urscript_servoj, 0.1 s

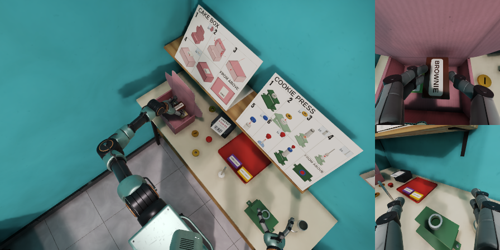R joints -23 22 136 40 -43 72, 470 -169 1033, 81 47 -35, 50 -87 0, 126, tips 0 -75 146, 12 74 147, -12 74 147. L joints -3 64 82 71 -44 74, 551 595 945, 64 1 -76, -8 -99 -7, 41, tips 0 29 145, 12 -27 146, -12 -31 146. Torso joints 765. Base. Camera 91 46 2238, 30 30 -91, 74 -68 2
servoj([-0.3928, 0.3858, 2.3806, 0.6977, -0.7486, 1.2575]) # right
rq_move(0) # right
set_thumb([0.000, -0.075, 0.146]) # right
set_index([0.012, 0.074, 0.147]) # right
set_middle([-0.012, 0.074, 0.147]) # right
servoj([-0.0570, 1.1256, 1.4353, 1.2412, -0.7597, 1.2935]) # left
rq_move(173) # left
set_thumb([0.000, 0.029, 0.145]) # left
set_index([0.012, -0.027, 0.146]) # left
set_middle([-0.012, -0.031, 0.146]) # left
set_torso([0.765])
set_base([0.000, 0.000, 0.0000])

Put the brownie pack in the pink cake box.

servoj([-0.3916, 0.3853, 2.3801, 0.6977, -0.7497, 1.2576]) # right
servoj([0.0021, 1.0241, 1.3625, 1.1883, -0.7769, 1.2171]) # left
rq_move(203) # left
set_thumb([0.000, 0.020, 0.142]) # left
set_index([0.012, -0.022, 0.145]) # left
set_middle([-0.012, -0.020, 0.144]) # left
set_base([0.000, 0.000, -0.0001])
